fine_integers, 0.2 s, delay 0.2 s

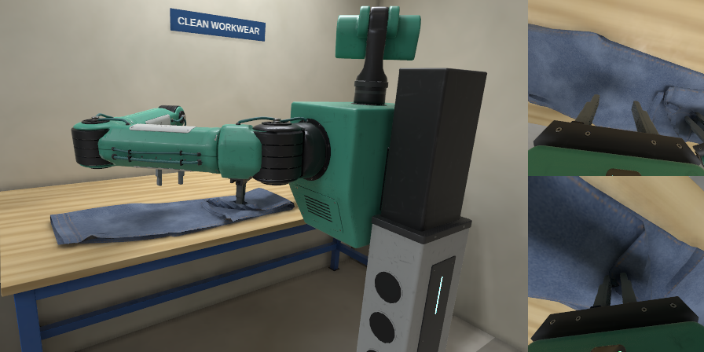R 536 49 827, -3 5 -100, -65 76 5, 17. L 592 285 914, -9 6 -99, 0 -100 -6, 61. Base. Camera -524 703 1248, 79 -56 -25, -57 -82 5
53584,4897,82742,10767,-29371,-826,1748,59225,28502,91369,-30789,-72,1395,6083,0,0,0

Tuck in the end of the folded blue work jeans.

53359,5199,82666,10753,-29339,-810,1308,59233,28505,91363,-30791,-71,1396,6083,-2,10,0
